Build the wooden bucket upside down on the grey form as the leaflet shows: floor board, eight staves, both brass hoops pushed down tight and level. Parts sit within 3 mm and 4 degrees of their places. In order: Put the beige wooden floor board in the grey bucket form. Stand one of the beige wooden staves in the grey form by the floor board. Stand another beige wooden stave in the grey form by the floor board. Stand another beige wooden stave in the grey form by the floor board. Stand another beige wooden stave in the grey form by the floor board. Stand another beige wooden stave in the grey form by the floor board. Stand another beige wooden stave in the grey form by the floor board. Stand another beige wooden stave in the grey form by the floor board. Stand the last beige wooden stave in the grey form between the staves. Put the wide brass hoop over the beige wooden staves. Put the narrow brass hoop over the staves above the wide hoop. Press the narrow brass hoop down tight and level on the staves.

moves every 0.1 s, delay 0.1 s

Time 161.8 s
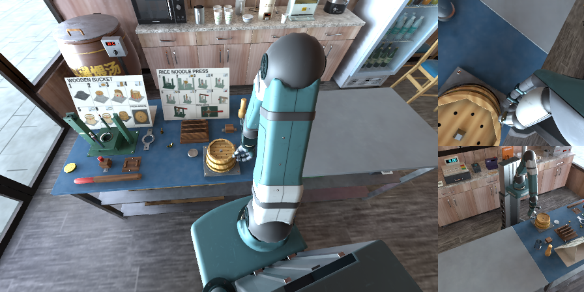C555 R522680362440580506579560493012t514529626i521557625m504557625e530539323 E481556

R496512501t503512497
R495513501t504515496
R494514500t505518496
R494515500t506520495
R493515500t507523494
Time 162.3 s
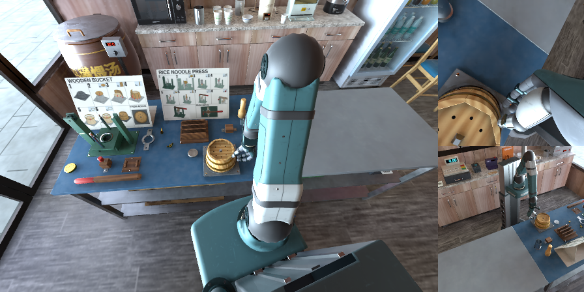C555 R523680363440580507579560493017t512525626i521557625m504557625e530540324 E481556

R493513499t507526494
R494506498t508529493
R496502497t508531492
R497503498t508531490
Rt507530490
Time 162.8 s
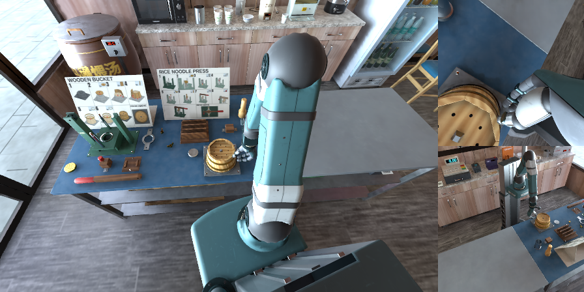C555 R523679362440580506580560493012t515530626i521557625m504557625e531539322 E481556

Rt506530489
R500505501t505531488
R501504500t505532488
R502502499t505533487
R503502498t505532487
Rt499497501
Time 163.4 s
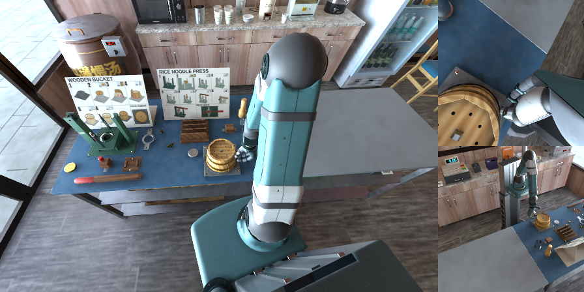C555 R523680361440580506579560492000t519553619i521561626m504557625e531539322 E481556

R501502499t497485505
R499508500t497484506
R497510502
R497507502t499495502
hold
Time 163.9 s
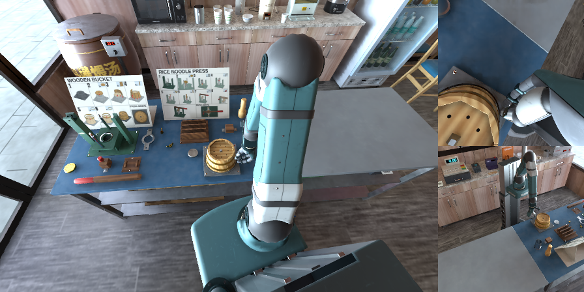C555 R523683361440580505579560492004t516538624i521557626m504557625e531541325 E481556

hold
R499500500
R497500501
R498501501
R499503501
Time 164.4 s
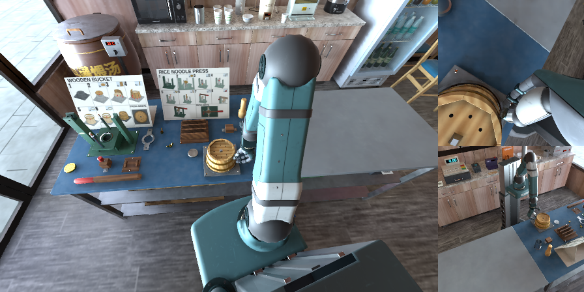C555 R522683361440580506580560492004t515538624i521557626m504557625e530541325 E481556

R499504501t500498500
R500501500
R502496498
R505492496t501498500
hold
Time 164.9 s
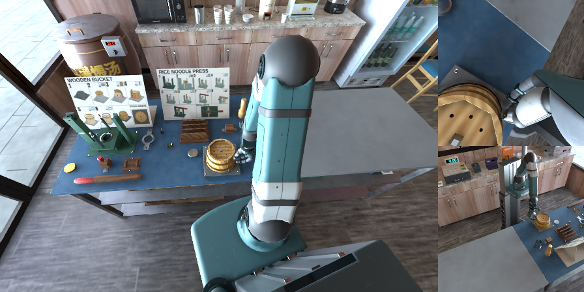C555 R523682361440580506580560492006t515536624i521557626m504557625e531540324 E481556

R502498499
R500500500t500501500
hold
R500501500
R500511499
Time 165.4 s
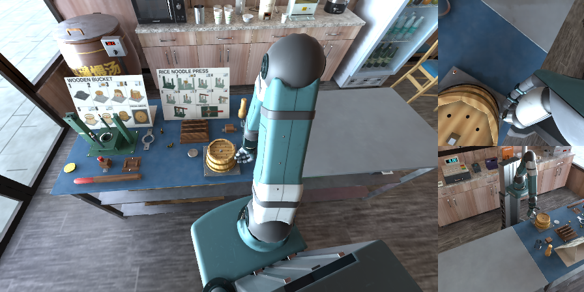C555 R523681360440580506579560492005t515537624i521557626m504557625e531540324 E481556

R501520499
R500520500
R499514501
R497507502
R497502502
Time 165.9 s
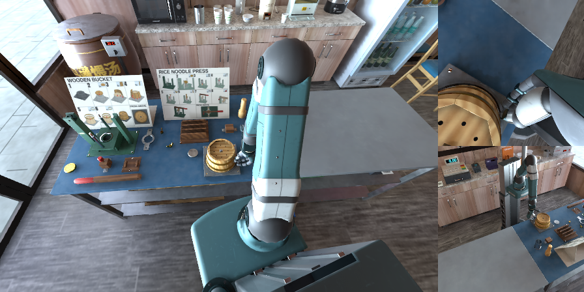C555 R523689360440580506580560492005t515537624i521557626m504557625e531545331 E481556

R498500502
R498500501
R498499501t501498501
R499498501
Rt502496501
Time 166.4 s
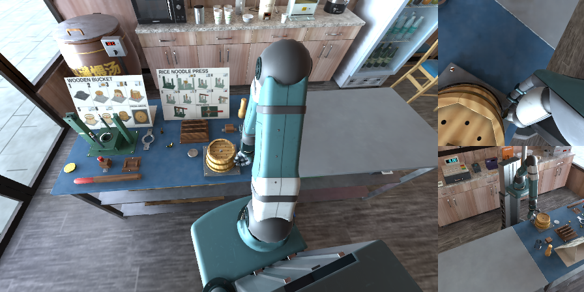C555 R522689361440580506579560492003t514539624i521557626m504557625e530545331 E481556

R500499500t502495501
R503499498t502495501
R506499496t502494502
hold
Rt500499501
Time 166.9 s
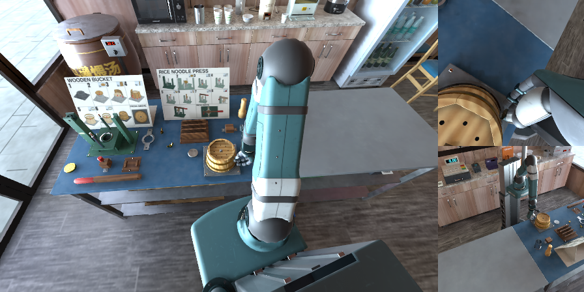C555 R524688360440580506580560492008t516534625i521557626m504557625e531545330 E481556

Rt499502499
Rt499503499
R503497499t499497499i500505500m500505500
R516483497501498500500t500484500i500517500m500515500
R529468497503494500500t500472500i500527500m500528500
R531461506509484498500t500465500i500535500m500531501
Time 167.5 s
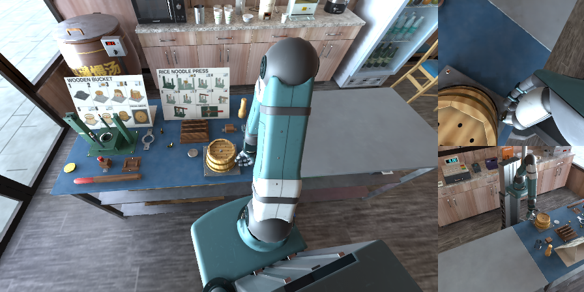C555 R528684359440580505580560495027t515526625i521568626m504567625e535540322 E481556

R524464518516474495500t500467498i500529499m500533500
R515471528521469491500i500517499m500522500
R509476532522467488500i500509498m500512499
R506479534522467485500i500504499
R504480534522468482500
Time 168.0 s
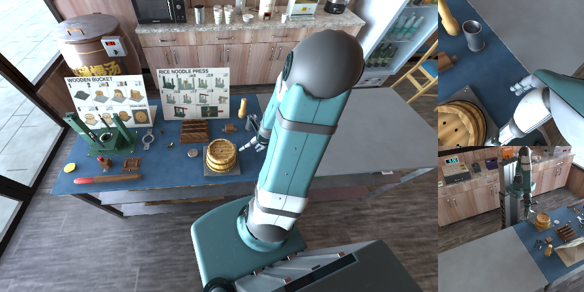C555 R538668371450587504576541551096t515488623i521603625m504606626e536533310 E481556

R503480534522470480500i500503499
R502480533522471478500
R502481532522473476500
R502481532521474474500
R502482532521477472500
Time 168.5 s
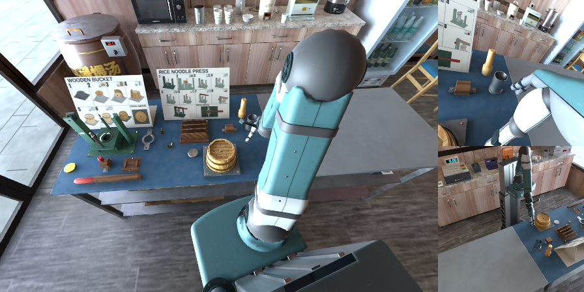C555 R541658389482596521542489590096t515488623i521606624m504606625e536533311 E481556

R501484530520480472500
R500490519513488482500
R500496507505496493500
hold
R499501499500500500500
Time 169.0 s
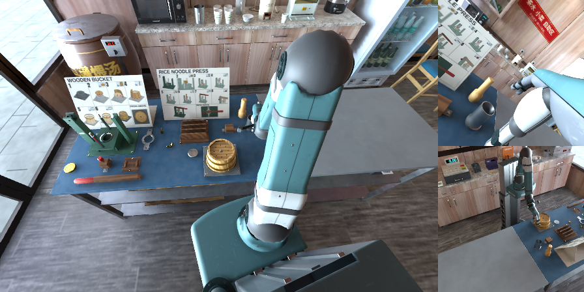C555 R543652399505591540512459591096t515488623i521606624m504606625e536535315 E481556

R499501500
hold
hold
hold
hold
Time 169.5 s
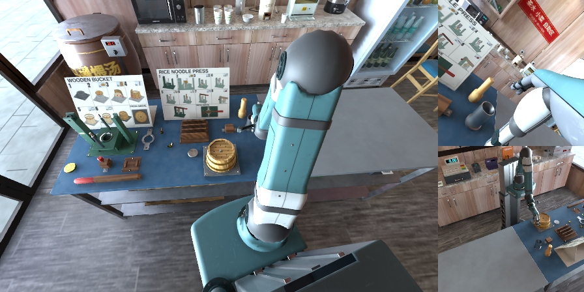C555 R543652399505591540512460591096t515488623i521606624m504606625e535535315 E481556

hold
hold
hold
hold
hold
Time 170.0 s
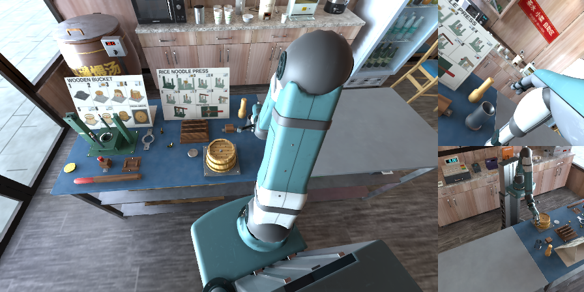C555 R543652399505591540512460591096t515488623i521606624m504606625e536535315 E481556

done
